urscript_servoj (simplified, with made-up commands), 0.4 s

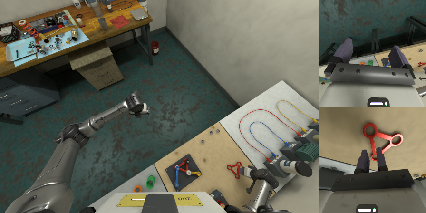R joints -29 12 51 84 31 -76 151, 54 -591 56, 0 0 -100, 40 92 0, 21. L joints 40 31 -63 108 49 -98 64, 432 121 266, 0 0 -100, 0 -100 0, 94. Torso joints 664. Base. Camera 216 -1 928, 37 0 -93, -1 -100 0
right: servoj([-0.5107, 0.2104, 0.8816, 1.4741, 0.5371, -1.3181, 2.6308])
right: rq_move(198)
left: servoj([0.6933, 0.5361, -1.1003, 1.8800, 0.8564, -1.7147, 1.1084])
left: rq_move(0)
set_torso([0.664])
set_base([0.000, 0.000, 0.0000])

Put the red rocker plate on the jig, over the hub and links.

right: servoj([-0.4676, 0.2160, 0.8642, 1.3588, 0.5191, -1.2394, 2.5959])
set_base([0.000, 0.000, 0.0004])
